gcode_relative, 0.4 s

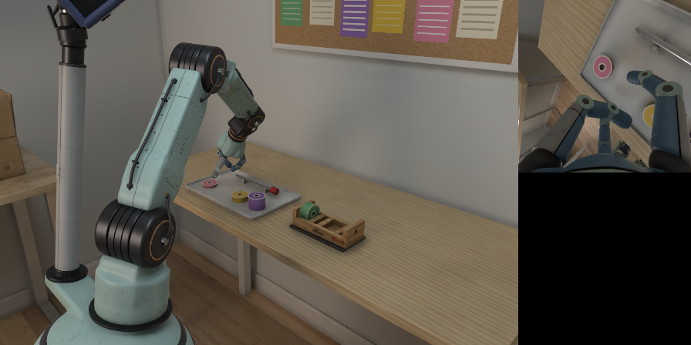R 460 364 95, -1 58 -82, 1 -81 -58, 63, tips 0 28 102, 39 22 147, -39 22 147. Base. Camera -387 -740 629, 63 68 -37, 73 -68 -2

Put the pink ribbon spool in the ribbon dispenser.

G91 G1 X-5.1 Y58.6 Z-12.0 A12.2 B0.2 C0.1 S62.8
